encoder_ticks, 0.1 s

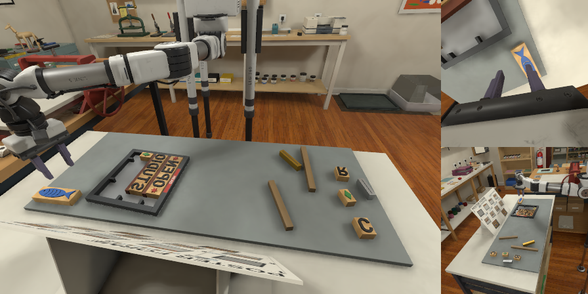R joints -1 94 92 57 85 91 50, 826 -313 111, 0 0 -100, 96 -29 0, 46. Torso joints 645. Base. Camera 1160 203 469, -79 -16 -59, -17 98 -4
2042,3117,3096,2701,3020,3079,2617,46,645,0,0,2048

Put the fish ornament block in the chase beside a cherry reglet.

2112,3102,3106,2580,3026,3065,2526,51,645,0,0,2048
